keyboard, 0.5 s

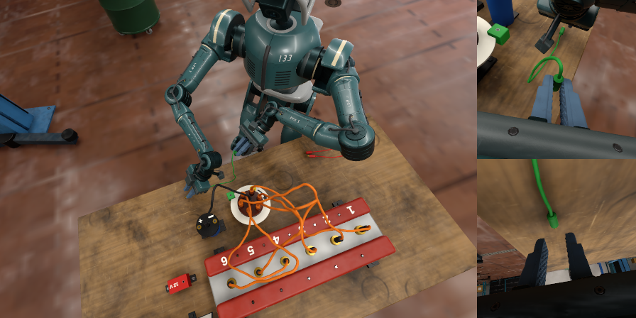R -266 865 269, -58 76 -31, 46 -2 -89, 24. L -57 775 402, -68 56 -47, -57 0 82, 10. Base. Camera 1711, -6 90 43, 100 7 0

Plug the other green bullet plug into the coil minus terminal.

R> f3 w1 e1 j1 L> x10
